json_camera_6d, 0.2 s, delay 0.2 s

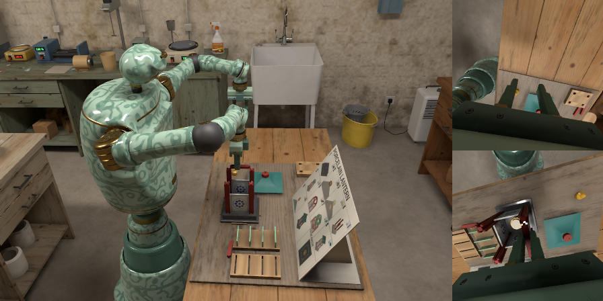R 44 57 1442, 4 85 53, 9 -53 84, 12. L 67 -176 1731, 4 84 53, 100 1 -10, 40. Base. Camera 1839, -4 -85 -53
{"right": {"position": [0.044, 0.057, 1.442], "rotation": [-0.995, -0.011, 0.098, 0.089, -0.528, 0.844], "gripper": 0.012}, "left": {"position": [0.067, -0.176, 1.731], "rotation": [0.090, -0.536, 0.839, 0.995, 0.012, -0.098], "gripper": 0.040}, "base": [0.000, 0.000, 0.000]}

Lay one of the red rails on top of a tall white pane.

{"right": {"position": [0.045, 0.065, 1.447], "rotation": [-0.995, -0.010, 0.099, 0.089, -0.529, 0.844], "gripper": 0.000}, "left": {"position": [0.067, -0.176, 1.731], "rotation": [0.089, -0.536, 0.839, 0.995, 0.012, -0.098], "gripper": 0.040}, "base": [0.000, 0.000, 0.000]}
